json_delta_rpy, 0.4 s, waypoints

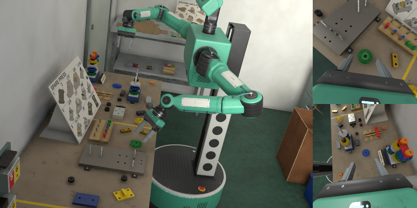R 525 -148 1033, 7 57 -82, 99 -12 0, 60. L 383 568 854, 51 24 -82, 42 -91 0, 73. Base. Camera 489 2007 1771, -9 -89 -46, -99 3 15

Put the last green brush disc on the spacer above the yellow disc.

{"right": {"position": {"x": -0.1, "y": 0.0, "z": 0.1}}, "left": {"position": {"x": 20.0, "y": 6.0, "z": -36.0}, "rotation": {"roll": 0.1, "pitch": -0.2, "yaw": -3.1}}, "base": {"forward": 0.0, "left": 0.2, "turn_left": 0.0}}
